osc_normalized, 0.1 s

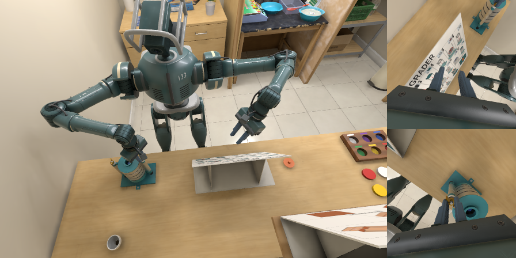R 380 -183 206, 0 0 -100, 78 -62 0, 14. L 403 253 321, 16 -47 -87, -94 -35 1, 34. Base. Camera 783 64 983, -56 2 -83, 12 99 -6

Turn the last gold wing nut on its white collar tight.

[0.000, 0.000, 0.000, 0.001, 0.000, -0.007, 0.42, 0.000, 0.000, 0.000, 0.000, 0.000, 0.000, 0.38, 0.000, 0.000, 0.000]
